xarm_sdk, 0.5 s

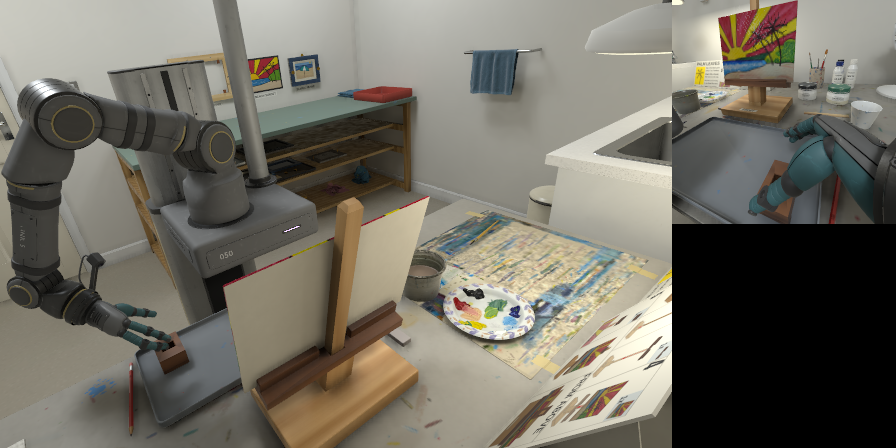R 198 -208 88, 0 75 -67, 100 0 0, 81, tips 12 -11 103, 17 88 105, 3 89 106. Base. Camera 868 -223 551, -75 49 -45, 59 80 -10
arm.set_servo_cartesian([197.9, -208.1, 88.1, 179.9, -48.3, 90.3])
arm.set_gripper_position(850)
arm.move_thumb(12.4, -10.7, 102.9)
arm.move_index(17.4, 87.7, 104.7)
arm.move_middle(3.1, 89.4, 105.5)
base.move(0.0, 0.0, 0.0)

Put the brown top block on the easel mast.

arm.set_servo_cartesian([198.3, -209.6, 63.9, 179.9, -48.3, 90.3])
arm.move_thumb(12.4, -11.1, 103.7)
arm.move_index(17.4, 89.2, 103.7)
arm.move_middle(3.1, 89.6, 105.5)
base.move(0.0, 0.2, 0.0)
